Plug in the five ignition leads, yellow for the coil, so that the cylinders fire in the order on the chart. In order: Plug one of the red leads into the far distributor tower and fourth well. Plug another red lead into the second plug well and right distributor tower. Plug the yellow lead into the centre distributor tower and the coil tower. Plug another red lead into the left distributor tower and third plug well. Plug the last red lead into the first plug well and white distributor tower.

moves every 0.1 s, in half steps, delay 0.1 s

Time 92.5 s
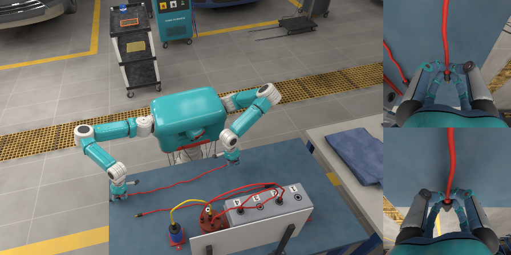C546 R390798418482598495452487413014t500492619i509500619m500519623r481500622e349738471 L539788457515599504414511550011t500510620i510500620m500485622r485500622e583707498

R509450505t500523482i467500470m500455462r543500464
R506464503
R502480502
hold
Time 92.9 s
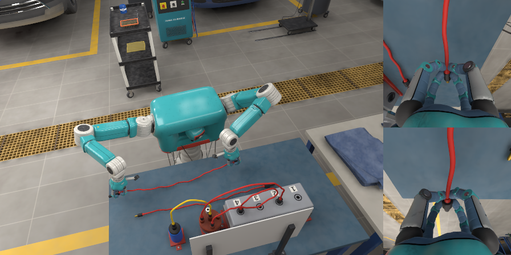C546 R392790418482598495452487413015t500492619i510500620m500520623r481500622e349736471 L539788457515599504414511550011t500510620i510500620m500485622r485500622e583707498

hold
hold
R500486500498502496500 L500486496496498502500
R502470498497506492500 L499472492493496505500
R503448494495510489500 L500450486489492509500
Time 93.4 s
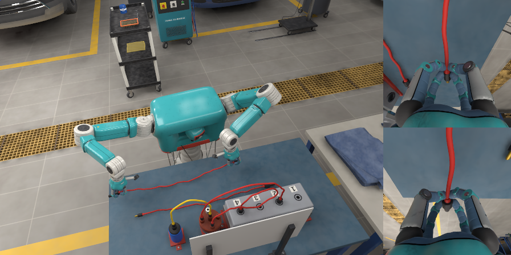C546 R392788418483598495451487414015t500492619i510500620m500520623r481500622e349736472 L539787457514599504414511549011t500510620i510500620m500485622r485500622e583707499

R503432490492514483500 L502432480485488512500
R503414488490518479500 L501416472480484514500e515480539
R503402488487522475500 L500406468478482517500e513478541
R504398485487522475500 L500400468476482519500e512482537
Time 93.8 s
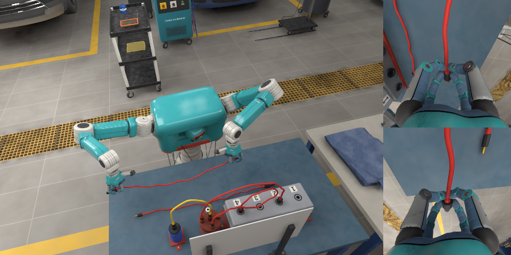C546 R393775415493599490441488420015t500492619i510500620m500520623r481500622e349735474 L539774452506600493409508540011t500510620i510500620m500485622r485500622e586704505

R504400485487522473500 L500400468476482519500e512486533
R506406485489522473500 L500408464476482519500e507488525
R506414483489522473500 L498416462476482519500e502492520
R510430481487522475500e506488499 L495430458476480519500e499494512
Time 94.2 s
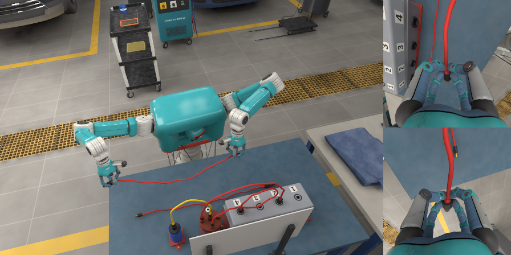C546 R394756412508598482428493430015t500492619i510500620m500520623r481500622e349732474 L539755445496597478404502528011t500509620i510500620m500485622r485500622e588701512

R514446480487522475500 L493446455476480519500e498496504
R518460480487522473500 L490462451476482519500e498498498
R520474480487522473500 L490474449476482519500
R520478478487524475500 L490480447476482519500
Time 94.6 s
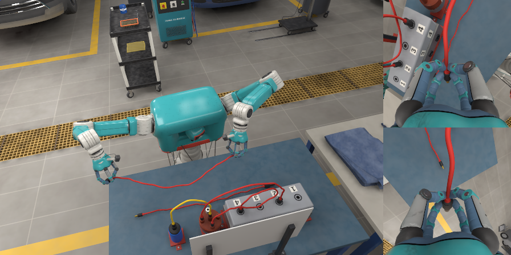C546 R397742407522593470417502444015t500492619i510500620m500520623r481500622e350730474 L538742434487591460401492515011t500509620i510500620m500485622r485500622e588700513

R520478480487522475500 L488480447476482519500
R520478480487522473500 L488478447476482519500
R520478480487522473500 L488478445476480519500
R522480479487522473500 L486482447476480519500
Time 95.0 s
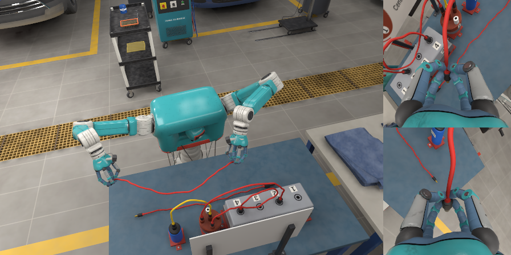C546 R403737401534583455410515460015t500492619i510500620m500520623r481500622e349731476 L535737420481578441402478502011t500509620i510500620m500485622r485500622e587700511

R524482481487522473500 L484488447476482519500
R529488487487522475500 L476496448474482519500e469488490
R535492492487522475500 L470506451474480519500
R540498497487522473500 L461518454476480517500t500473478i464500464m500542460r541500462e447484480
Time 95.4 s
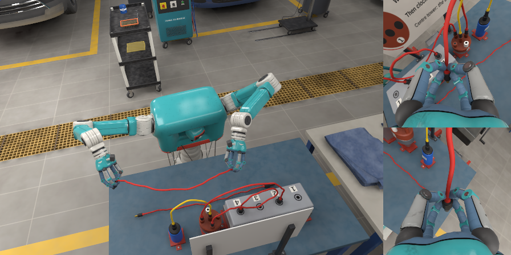C546 R408734396540571442408529473015t500492619i510500620m500520623r481500622e348732477 L532735408481564425407464494011t500509620i510500620m500485622r485500622e582699508

R546504501487522473500 L455530457476482519500t500475480i465500467m500541463r540500465e450496468
R551508502489522475500 L451536457476482519500e453508457
R551508502489520475500 L453536455478482519500
R544512501487518475500 L458534452478482519500
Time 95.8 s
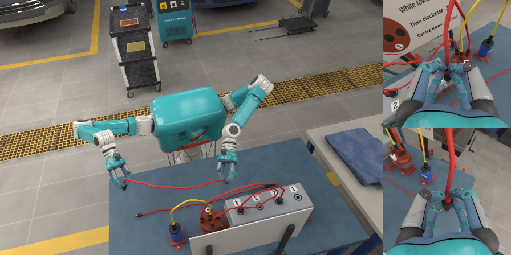C546 R418735395540557429412544485015t500492619i510500620m500520623r481500622e347733478 L522741398485547413414451489011t500509620i510500620m500485622r485500622e571698502

R540518499489518477500 L466532450478484519500
R534520496492516481500 L480530446482486514500
R527524491494512485500 L490528445485490512500
R519524490495510489500 L494524448487492510500e479546456
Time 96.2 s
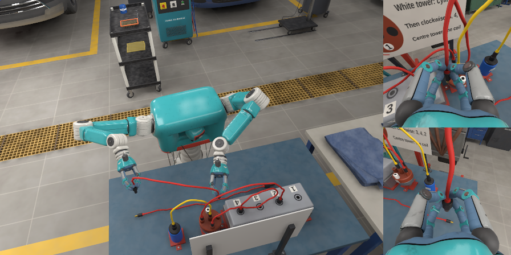C546 R427739394538544419418557493015t500492619i510500620m500520623r481500622e348733476 L515748386490532406422439487011t500509620i510500620m500485622r485500622e566708488

R513520492495508491500 L497522456491492507500e478538466
R509514495497506492500 L499514470494494505500
R506508497 L500508482496496502500
R504502500498502498500 L499500492
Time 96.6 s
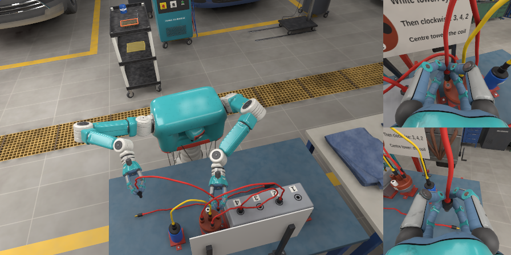C546 R430743392536539415422562495015t500492619i510500620m500520623r481500622e349733474 L514753377494526404426434487011t500509620i510500620m500485622r485500622e562717481

L498496498498500500500
L500496502
hold
R498496502
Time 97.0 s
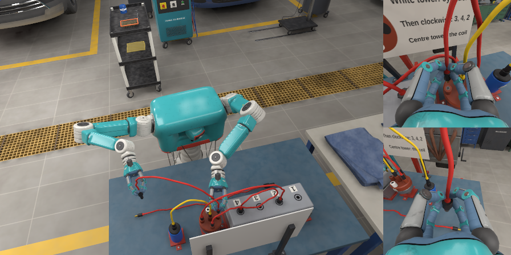C546 R431744392536538415423563496015t500492619i510500620m500520623r481500622e349733473 L514754375495524403426434487011t500509620i510500620m500485622r485500622e562718480

hold
hold
hold
hold
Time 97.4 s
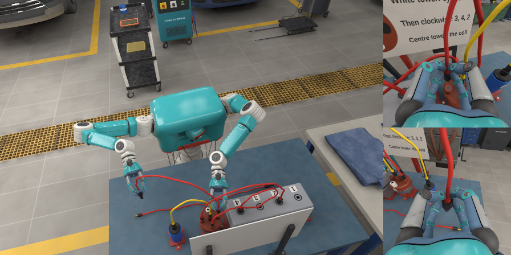C546 R430744392536538415423563496015t500492619i510500620m500520623r481500622e349733473 L515754375495524403426433487011t500509620i510500620m500485622r485500622e562718480

hold
L498498502
L499508506
L499518508
L501522506
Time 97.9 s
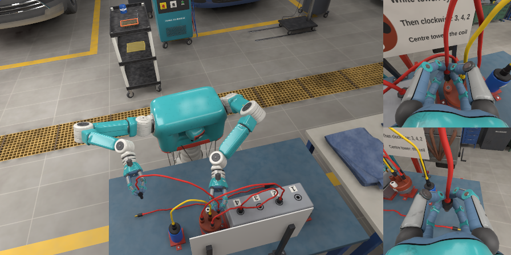C546 R430744392536538415423563496015t500492619i510500620m500520623r481500622e349733473 L514755376495524403426434488011t500509620i510500620m500485622r485500622e562718480

L498520504
L498516502
L500510500
L500506500
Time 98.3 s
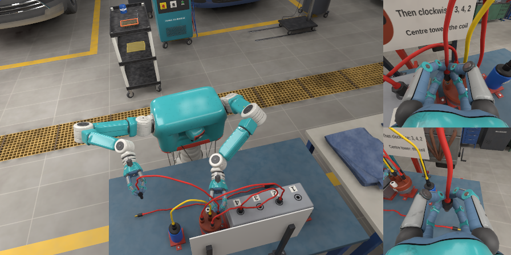C546 R430744392536538415423563496015t500492619i510500620m500520623r481500622e349733473 L514760376495524403426433487011t500509620i510500620m500485622r485500622e563721478

L500508500
L500510500
L500512502
Lt500472476i463500461m500544456r542500458
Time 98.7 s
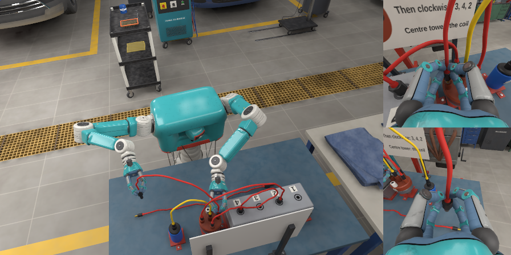C546 R430744392536538415423563496015t500492619i510500620m500520623r481500622e349733473 L514762376495524403426433488011t500509620i510500620m500485622r485500622e563723477

Lt500469472i460500454m500545449r544500451
Lt500467467i459500447m500546442r545500444
hold
hold
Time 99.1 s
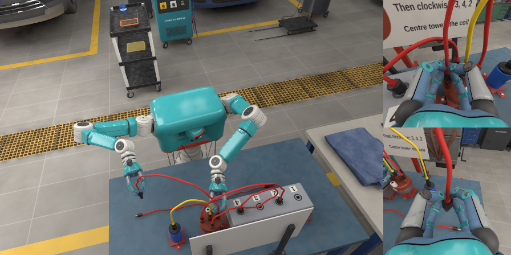C546 R430744392536538415423563496015t500492619i510500620m500520623r481500622e349733473 L514763376495524403426433488011t500509620i510500620m500485622r486500622e563723477

Li459500448
hold
hold
hold
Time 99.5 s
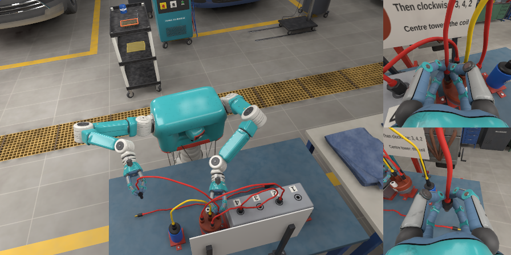C546 R430744392536538415423563496015t500492619i510500620m500520623r481500622e349733473 L514763376495524403426433488010t500509620i510500620m500485622r486500622e563723477

L500512502
L500522502e497510494
L500530500e497514492
L500538500e499516492
Lr545500445
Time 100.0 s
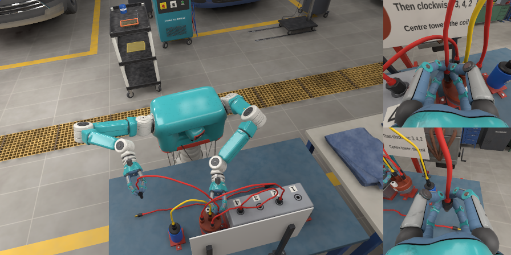C546 R430744392536538415423563496015t500492619i510500620m500520623r481500622e349733473 L514763376495522403426433489010t500509620i510500620m500485622r486500622e563724477

hold
hold
hold
hold
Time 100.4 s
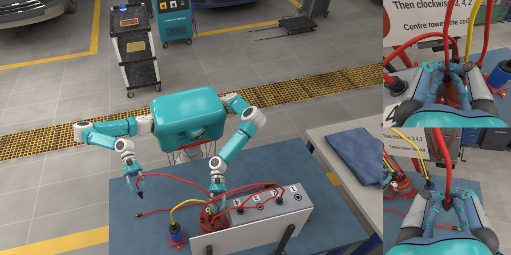C546 R430744392536538415423563496014t500492619i510500620m500520623r481500622e349733473 L514764376495522403426433489010t500509620i510500620m500485622r486500622e563725476

hold
L502534500
L502538500
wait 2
L502528498
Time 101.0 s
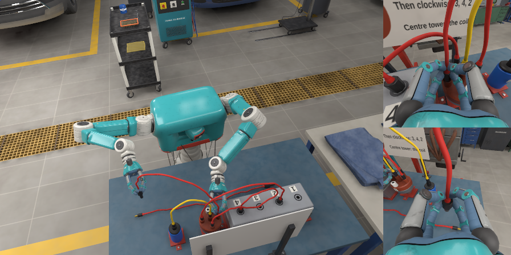C546 R430744393536538415423563496014t500492619i510500620m500520623r481500622e349733473 L514765376495521402426433490010t500509620i510500620m500485622r486500622e563725476

L502516500
L502506500
L500498500
L500496500
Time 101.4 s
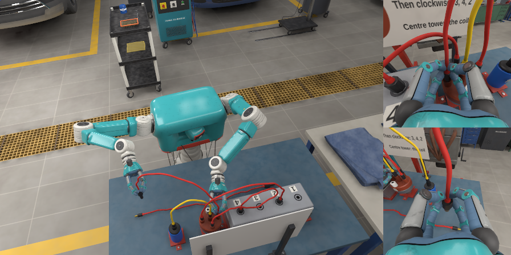C546 R430744392536538415423563496014t500492619i510500620m500520623r481500622e349733473 L514764376495523403426433488010t500509620i510500620m500485622r486500622e563724477

hold
hold
hold
Lt500469471i460500453m500546448r544500450
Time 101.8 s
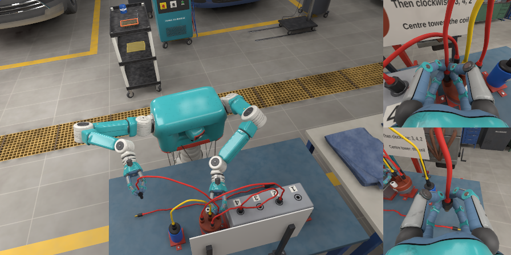C546 R430744392536538415423563496014t500492619i510500620m500520623r481500622e349733473 L514764376495524403426434488010t500509620i510500620m500485622r486500622e563724477

Lt500473477i463500462m500543457r542500459
Lt500475481i466500469m500541464r539500466
Li466500468r539500465
Lm500541463
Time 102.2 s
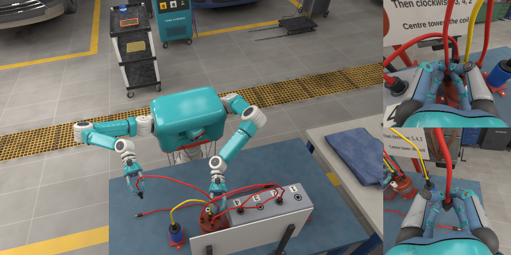C546 R430744392536538415423563496014t500492619i510500620m500520623r481500622e349733473 L514764376495524403426434488011t500509620i510500620m500485622r486500622e563724477

Lt500472476i463500461m500544456r542500458
Lt500469471i461500454m500545448r544500450
Lt500470472i461500455m500545450r544500452
Lt500474479i464500465m500542460r541500462
